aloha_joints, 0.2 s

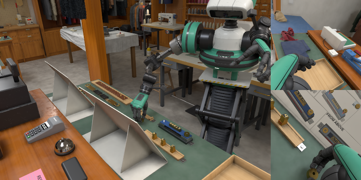R joints 12 55 -18 113 32 -66 40, 489 -313 868, 1 0 -100, 99 -12 1, 16, tips 16 31 124, 23 63 125, 6 62 125, -9 40 59, -21 40 54. L joints 87 53 -57 126 -136 96 -49, 528 148 1226, 62 -47 -63, -58 -81 4, 96, tips 15 12 123, 21 -106 124, 4 -106 125, -13 -107 122, -28 -104 102. Torso joints 292. Camera 1339 214 1499, -76 -50 -42, -53 85 -5
[1.513, 0.919, -1.002, 2.191, -2.367, 1.672, -0.854, 1.00, 0.015, 0.012, 0.123, 0.021, -0.106, 0.124, 0.004, -0.106, 0.125, -0.013, -0.107, 0.122, -0.028, -0.104, 0.102, 0.216, 0.962, -0.319, 1.975, 0.559, -1.156, 0.696, 0.17, 0.016, 0.031, 0.124, 0.023, 0.063, 0.125, 0.006, 0.062, 0.125, -0.009, 0.040, 0.059, -0.021, 0.040, 0.054, 0.292]

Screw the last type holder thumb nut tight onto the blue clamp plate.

[1.512, 0.920, -1.002, 2.191, -2.366, 1.671, -0.854, 1.00, 0.015, 0.012, 0.123, 0.021, -0.106, 0.124, 0.004, -0.106, 0.125, -0.013, -0.107, 0.122, -0.028, -0.104, 0.102, 0.270, 0.959, -0.314, 2.050, 0.573, -1.274, 0.731, 0.01, 0.017, 0.048, 0.118, 0.022, 0.054, 0.122, 0.006, 0.054, 0.122, -0.010, 0.041, 0.057, -0.021, 0.040, 0.053, 0.292]
